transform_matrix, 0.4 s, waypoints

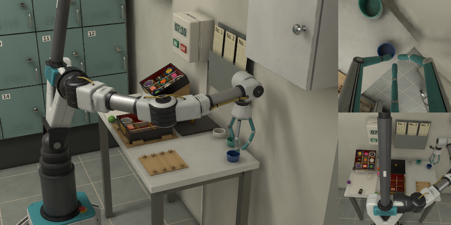R 663 -500 66, 0 0 -100, 20 -98 0, 19, tips 0 -16 199, 14 8 200, -14 8 200. Base. Camera -356 -1931 1047, 40 81 -43, 90 -44 0
matrix: 0.980 0.199 -0.003 0.663 0.199 -0.980 -0.003 -0.500 -0.003 0.003 -1.000 0.066; gripper: 0.019; thumb: 0.000 -0.016 0.199; index: 0.014 0.008 0.200; middle: -0.014 0.008 0.200
base: 0.000 0.000 0.000

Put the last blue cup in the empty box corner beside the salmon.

matrix: 0.980 0.199 -0.003 0.661 0.199 -0.980 -0.003 -0.499 -0.004 0.002 -1.000 0.025; gripper: 0.021; thumb: 0.000 -0.017 0.199; index: 0.015 0.008 0.200; middle: -0.015 0.009 0.200
